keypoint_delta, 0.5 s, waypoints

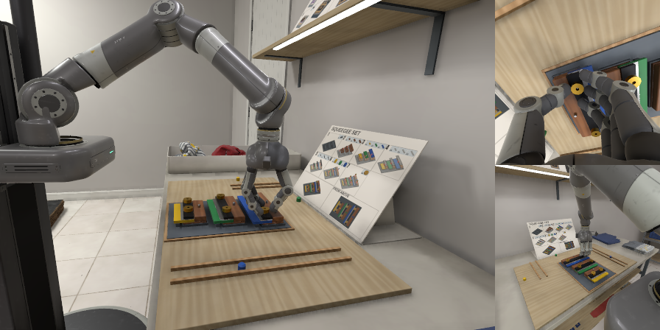R 58 269 683, 1 100 0, -99 1 14, 24, tips 0 -25 176, 30 12 178, 0 23 178, -30 12 178. Base. Camera 341, 1 23 97, 100 -4 0

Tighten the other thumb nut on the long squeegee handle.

R500500500481500503519500497t500505500i500495500m500495500r500495500 B500500500
